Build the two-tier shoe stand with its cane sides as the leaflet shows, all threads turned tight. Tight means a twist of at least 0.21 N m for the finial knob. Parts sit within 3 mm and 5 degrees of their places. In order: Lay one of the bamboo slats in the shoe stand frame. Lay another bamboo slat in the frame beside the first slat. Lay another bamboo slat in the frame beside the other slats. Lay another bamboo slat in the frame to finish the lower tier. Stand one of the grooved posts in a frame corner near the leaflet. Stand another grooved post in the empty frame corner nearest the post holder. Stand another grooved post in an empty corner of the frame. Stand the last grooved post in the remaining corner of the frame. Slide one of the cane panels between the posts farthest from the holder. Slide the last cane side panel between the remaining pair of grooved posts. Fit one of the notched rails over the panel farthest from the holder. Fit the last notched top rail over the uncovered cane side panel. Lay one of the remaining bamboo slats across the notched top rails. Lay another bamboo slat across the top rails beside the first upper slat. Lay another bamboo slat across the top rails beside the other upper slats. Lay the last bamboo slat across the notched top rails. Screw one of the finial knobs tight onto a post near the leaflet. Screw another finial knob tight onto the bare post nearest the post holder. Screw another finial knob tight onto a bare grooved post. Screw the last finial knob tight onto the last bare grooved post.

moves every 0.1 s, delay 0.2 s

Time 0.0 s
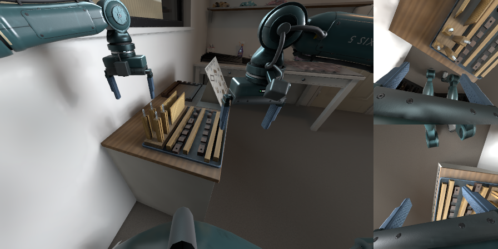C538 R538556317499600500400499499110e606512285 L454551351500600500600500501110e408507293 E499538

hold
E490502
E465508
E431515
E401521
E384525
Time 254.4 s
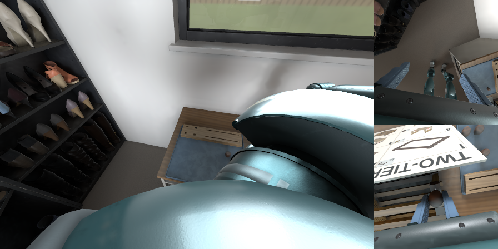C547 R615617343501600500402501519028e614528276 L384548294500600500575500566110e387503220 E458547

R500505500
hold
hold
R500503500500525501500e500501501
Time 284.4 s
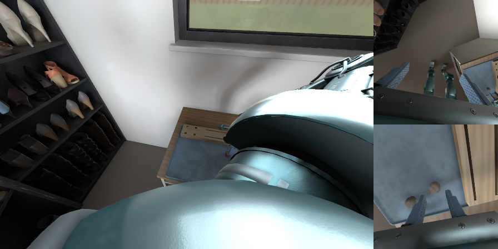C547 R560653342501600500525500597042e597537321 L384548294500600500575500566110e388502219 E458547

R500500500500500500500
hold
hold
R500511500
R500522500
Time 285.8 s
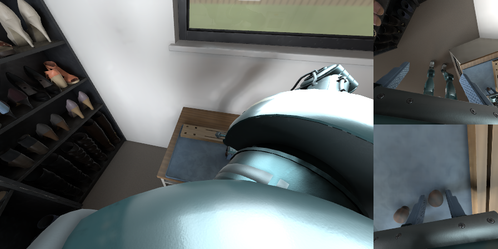C547 R560664342501600500522500597035e593544326 L384548294500600500575500566110e388502220 E458547

hold
hold
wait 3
R501489504500497500500
R503476511501492500500
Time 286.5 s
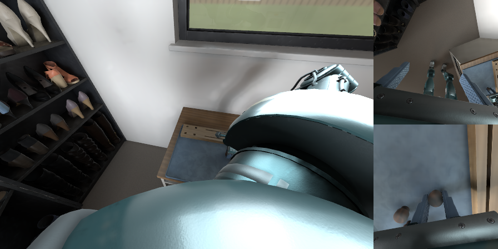C547 R560664342501600500522500597028e593544326 L384548294500600500575500566110e388502220 E458547

R506467524501482500500
R509463535500472500500
R511459543499466500500
R513458546500462500500e509493490
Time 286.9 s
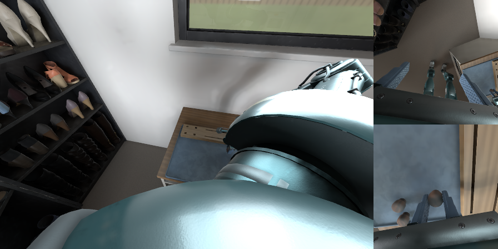C547 R562653350501600501503499600028e597537321 L384548294500600500575500566110e388502220 E458547

R513458547500461500500
R513458548500461500500
R513458548500460500500
R513459548500460500500
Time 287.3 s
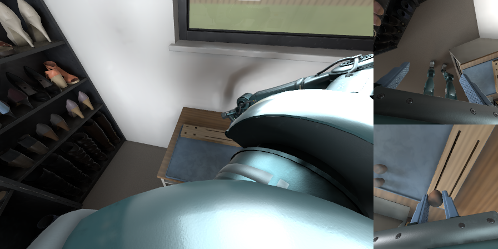C547 R567635369500600500450500587028e599535318 L384548294500600500575500566110e387503220 E458547

R512460546500462500500
R511462543501465500500
R509471533501473499500
R506482522501482499500
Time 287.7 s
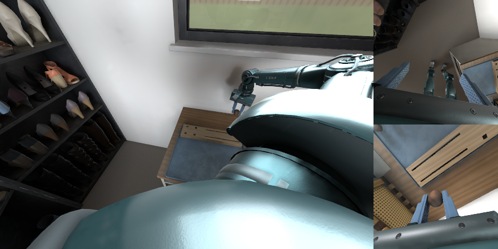C547 R573617389499600499411499546028e595538323 L384548294500600500575500566110e387503220 E458547

R503491511500491499500
R501497503500497500500
hold
hold
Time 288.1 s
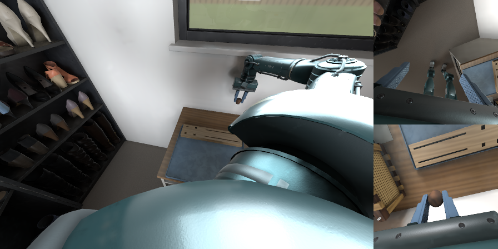C547 R575610397500600499403500525028e592539326 L384548294500600500575500566110e388503219 E458547

hold
hold
B498498500
B491494501
B481488503
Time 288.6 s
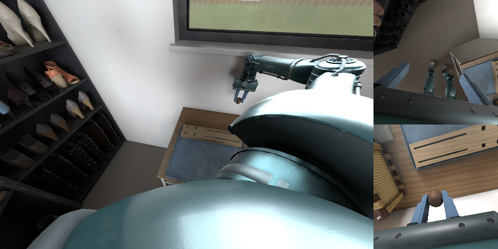C547 R575610397499600500403500525028e593539326 L384548294500600500575500566110e388503220 E458547

B471481505
B463475507
B456470508
B452467508
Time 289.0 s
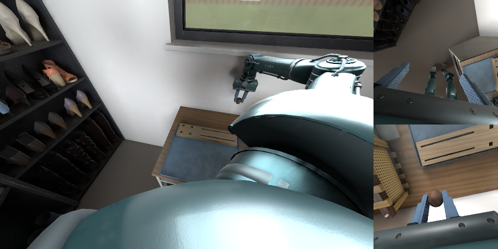C547 R575610397500600500403500525028e593539326 L384548294500600500575500566110e388503220 E458547

R501500500 B450466508
B450466509
B452468508
B458472507
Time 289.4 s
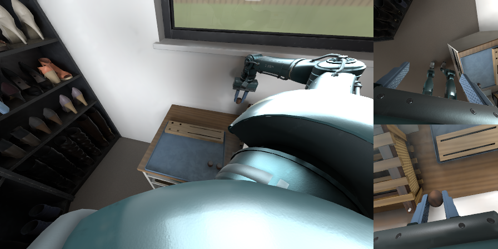C547 R575610397499600500403499525028e593539326 L384548294500600500575500566110e387503220 E458547

B464476506
B473481505
B483488503
B493495501
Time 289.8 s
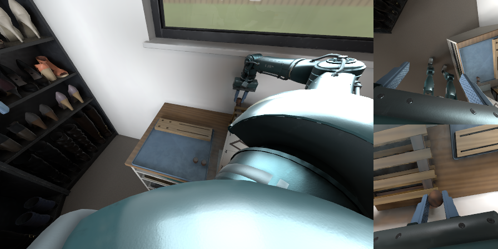C547 R575610397499600500403499525028e592539326 L384548294500600500575501566110e387503220 E458547

R498500501500500499500
hold
R500500500
hold
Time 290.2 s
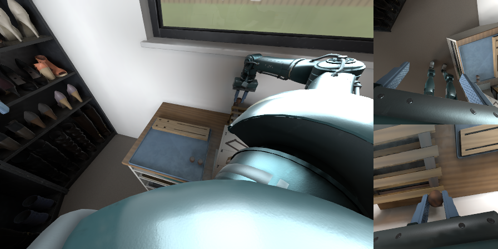C547 R575610397500600500403500525028e593539326 L384548294500600500575500566110e388503219 E458547

hold
hold
hold
R502500507
R505500515
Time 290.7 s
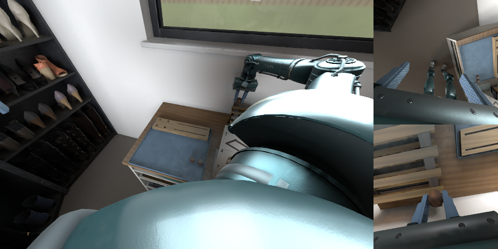C547 R575610397500600500403500525028e593539326 L384548294500600500575500566110e388503220 E458547

R506499522
R508499526
R507499522501500499500
R505500514
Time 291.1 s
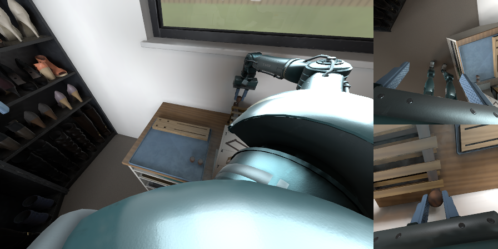C547 R577610404499600499403500525028e585543332 L384548294500600500575500566110e388503220 E458547

R503500507
hold
hold
hold
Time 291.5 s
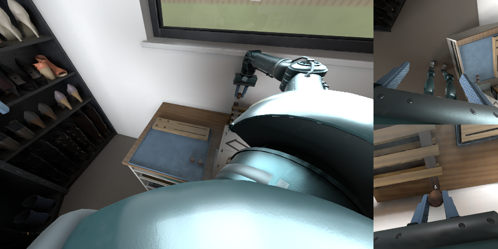C547 R579610409500600500403500525028e581544335 L384548294500600500575500566110e388503220 E458547

R500509499500496500500
R499517498500491500500
R499519497499492500500
R500516498500495500500
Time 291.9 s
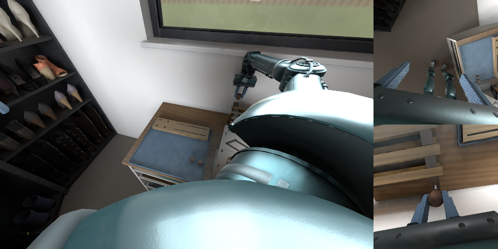C547 R579613409500600500402500518028e581545335 L384548294500600500575500566110e388503220 E458547

R500512500
R500509500
hold
R500502500
